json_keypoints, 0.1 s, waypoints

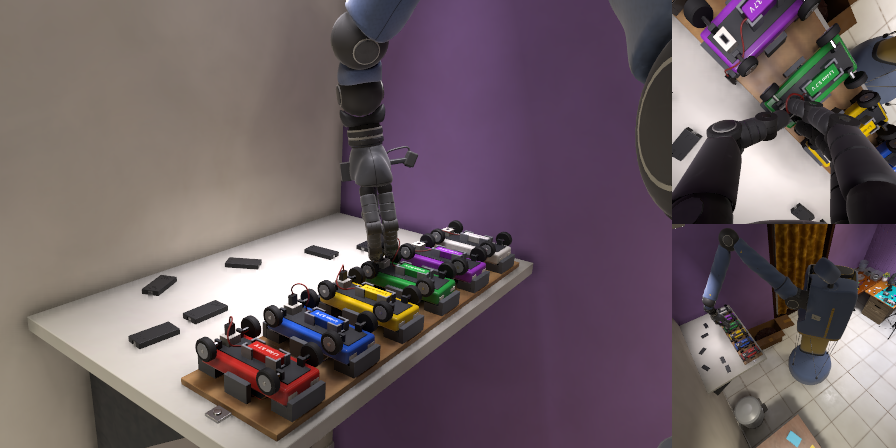R 244 -838 888, -17 8 -98, -8 99 10, 1, tips 0 -4 170, 15 12 179, -15 27 178. Base. Camera 356 109 1231, -4 -95 -31, -100 3 3
{"arm": {"points": [263.9, -848.1, 1005.7, 244.8, -849.0, 886.8, 243.0, -827.7, 888.8], "thumb": [0.0, -4.1, 169.7], "index": [15.2, 12.4, 178.8], "middle": [-15.2, 27.2, 177.6]}, "base": [0.0, 0.0, 0.000]}

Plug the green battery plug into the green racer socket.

{"arm": {"points": [264.8, -847.3, 1004.9, 245.3, -847.8, 886.1, 243.4, -828.0, 888.0], "thumb": [0.0, 12.1, 157.0], "index": [15.2, -16.4, 163.9], "middle": [-15.2, 29.2, 178.7]}, "base": [0.0, 0.0, 0.001]}
